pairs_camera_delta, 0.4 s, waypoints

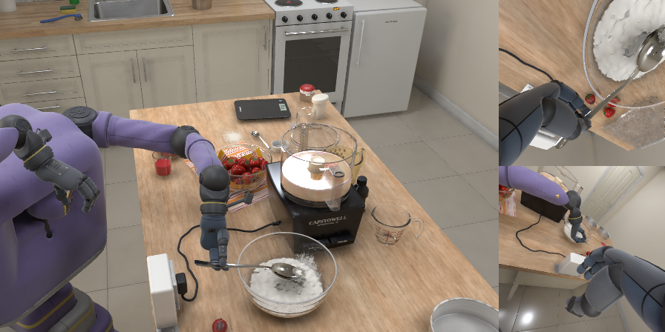R -389 82 1116, 0 83 55, 96 15 -23, 44, tips 17 11 106, 26 70 106, 7 70 106. L -63 224 1131, 15 68 -72, 22 -73 -65, 0, tips 17 -33 105, 26 -45 106, 7 -45 106. Camera 948, 0 -83 -55

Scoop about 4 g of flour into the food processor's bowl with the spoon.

R: position x=+0 y=+0 z=+0 grip=-1 thumb thumb_x=+0 thumb_y=+0 thumb_z=+0 index index_x=+0 index_y=-1 index_z=+0 middle middle_x=+0 middle_y=-1 middle_z=+0 | L: position x=-9 y=+3 z=+0 rotation rx=+3.5 ry=+9.0 rz=-13.6 thumb thumb_x=+3 thumb_y=-22 thumb_z=-10 index index_x=+0 index_y=+15 index_z=-9 middle middle_x=+0 middle_y=+8 middle_z=-4
